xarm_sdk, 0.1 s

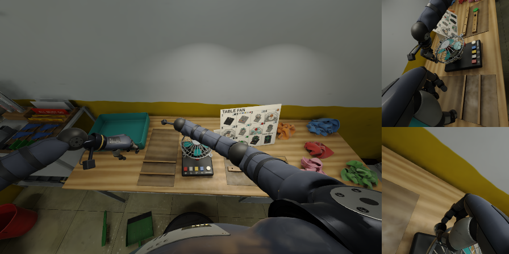R 638 -82 139, -2 1 -100, 90 -44 -2, 6, tips 16 32 124, 16 60 125, 7 45 63, -10 43 56, -22 42 51. L 451 200 290, 0 0 -100, -36 93 0, 26, tips 15 -19 125, 15 -75 125, 6 -43 74, -10 -40 66, -22 -39 59. Camera 127 -16 822, 62 -13 -77, -21 -98 0
right.set_servo_cartesian([638.5, -82.3, 139.5, -178.9, -0.2, 63.9])
right.set_gripper_position(54)
right.move_thumb(16.5, 31.5, 123.8)
right.move_index(15.9, 60.5, 124.7)
right.move_middle(6.6, 44.7, 63.2)
right.move_ring(-9.8, 43.4, 55.6)
right.move_little(-22.0, 42.0, 50.6)
left.set_servo_cartesian([451.2, 199.9, 289.7, -180.0, 0.0, -158.7])
left.set_gripper_position(227)
left.move_thumb(14.9, -18.5, 124.6)
left.move_index(14.9, -75.0, 125.2)
left.move_middle(6.4, -43.4, 74.5)
left.move_ring(-9.8, -40.0, 66.0)
left.move_little(-21.5, -38.9, 59.3)

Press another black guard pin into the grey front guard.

right.set_servo_cartesian([637.4, -83.0, 150.3, -178.9, -0.2, 63.9])
right.set_gripper_position(144)
right.move_thumb(14.5, 21.5, 123.8)
right.move_index(14.9, 69.5, 124.7)
right.move_middle(6.6, 44.7, 65.2)
right.move_ring(-9.8, 41.4, 59.6)
right.move_little(-22.0, 40.0, 54.7)
left.set_servo_cartesian([450.1, 199.8, 290.1, -180.0, 0.1, -158.8])
left.set_gripper_position(226)
left.move_thumb(15.0, -18.6, 124.6)
left.move_index(15.7, -75.5, 124.7)
left.move_middle(6.3, -43.5, 73.8)
left.move_ring(-9.9, -40.0, 66.1)
left.move_little(-21.3, -39.0, 59.4)
